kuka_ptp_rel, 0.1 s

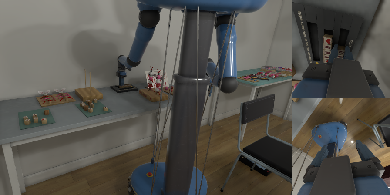R joints 0 -35 142 0 -107 0, 219 -215 93, 0 0 -100, 0 -100 0, 94. L joints 17 36 52 0 -88 100, 611 382 32, -1 0 -100, 89 46 0, 23. Torso joints 692. Base. Camera -1047 320 512, 94 -9 -34, -8 -100 6

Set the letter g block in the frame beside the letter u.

R: PTP_REL {A1 -0.05, A2 -0.01, A3 0.01, A4 -0.01, A5 0.00, A6 0.05}
L: PTP_REL {A1 0.24, A2 0.17, A3 -0.37, A4 0.41, A5 0.02, A6 0.24}
L: GRIP(38.1)
